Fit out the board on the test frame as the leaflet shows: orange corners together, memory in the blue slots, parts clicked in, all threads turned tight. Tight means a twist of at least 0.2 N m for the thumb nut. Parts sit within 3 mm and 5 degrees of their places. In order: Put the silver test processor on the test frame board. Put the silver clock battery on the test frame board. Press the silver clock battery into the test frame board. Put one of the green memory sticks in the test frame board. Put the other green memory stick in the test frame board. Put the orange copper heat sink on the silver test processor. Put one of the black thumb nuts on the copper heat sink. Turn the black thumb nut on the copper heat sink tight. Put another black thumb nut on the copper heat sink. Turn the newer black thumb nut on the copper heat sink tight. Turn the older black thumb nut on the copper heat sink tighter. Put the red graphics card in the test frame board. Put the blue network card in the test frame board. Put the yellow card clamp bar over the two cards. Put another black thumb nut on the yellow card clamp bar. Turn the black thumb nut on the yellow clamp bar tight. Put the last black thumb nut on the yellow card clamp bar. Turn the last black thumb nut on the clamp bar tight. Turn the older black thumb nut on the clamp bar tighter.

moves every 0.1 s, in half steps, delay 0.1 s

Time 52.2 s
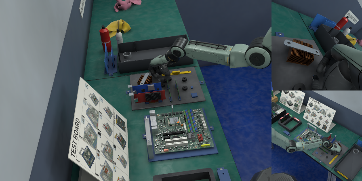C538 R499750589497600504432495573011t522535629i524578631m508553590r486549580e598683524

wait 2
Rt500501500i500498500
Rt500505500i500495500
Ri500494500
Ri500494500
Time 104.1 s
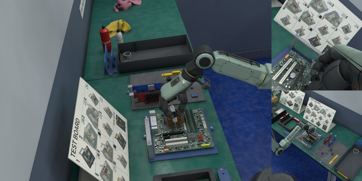C538 R510725497501600500400501495014t519538649i531570650m508573650r486552567e621695498

R499506499
R499510499
R500508500
R501506501
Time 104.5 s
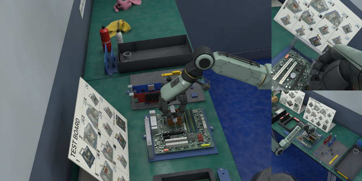C538 R510727497501600500400501495014t520539648i531570650m508572650r486552567e621695498

R501506501
R500506500
R500504500
R500506500
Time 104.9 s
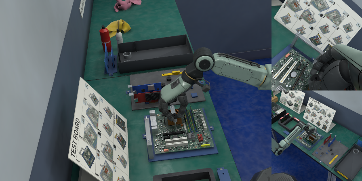C538 R510728497501600500400501495014t520539648i531570650m508572650r486552567e621696498

R500508500
R500508500
hold
hold
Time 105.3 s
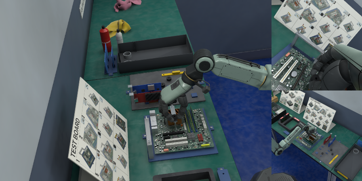C538 R510729497501600500400501495014t520538648i531570650m508572649r486552567e622696498

Rt500512497i498494498m500495498
R500502500t500504499i499498499m500498499
Rt500499500i500501500m500501500
hold
Rt500499500i500501500m500501500
Ri500501500m500501500
Rt500497500i500503500m500503500
Rt500494500i500509500m500507500r500498504
Ri500509500m500508500r500497507
